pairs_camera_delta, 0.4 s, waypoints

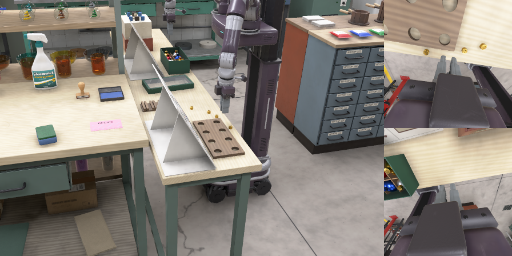R -139 -602 2504, -3 87 50, -27 -49 83, 13. L 142 -82 1738, -2 86 50, -26 -49 83, 13. Base. Camera 841, 2 -87 -49

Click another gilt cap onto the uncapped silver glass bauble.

R: position x=+0 y=+0 z=+0 | L: position x=+23 y=+43 z=-56 rotation rx=-0.6 ry=+0.0 rz=-0.2
